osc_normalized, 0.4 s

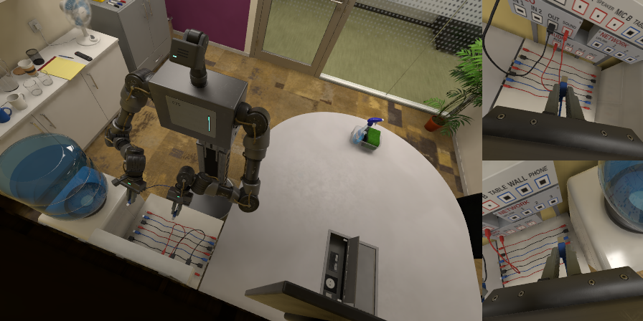R 454 -190 1057, 54 -5 -84, -14 -99 -3, 13. L 431 26 1035, 60 -5 -80, 7 -99 12, 13. Base. Camera 702 331 2128, -52 -8 -85, -33 94 11

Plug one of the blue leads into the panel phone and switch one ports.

[0.487, -0.037, 0.060, -0.108, -0.129, 0.131, 1.00, 0.300, -0.167, 0.138, 0.113, -0.034, -0.089, 1.00, 0.000, 0.000, 0.000]
